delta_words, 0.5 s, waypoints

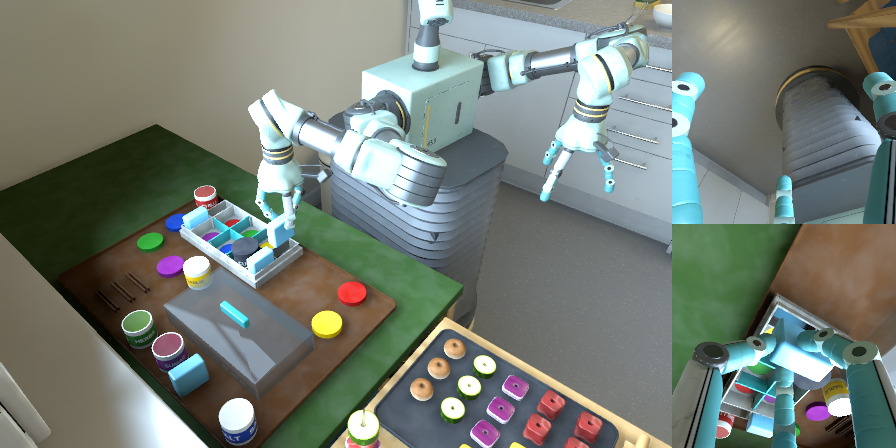R -122 650 820, 0 100 0, -65 0 -76, 23, tips 0 -16 146, 19 11 146, -17 10 146. L 480 601 869, 0 100 0, -77 0 -64, 142, tips 0 82 147, 71 -41 147, -71 -41 147. Base. Camera 1547, -1 63 77, 100 2 0

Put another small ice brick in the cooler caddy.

R left 2 down 18 away 2 tipaway 0 close 14t500508496i487493494m512494495 L right 0 B500500500
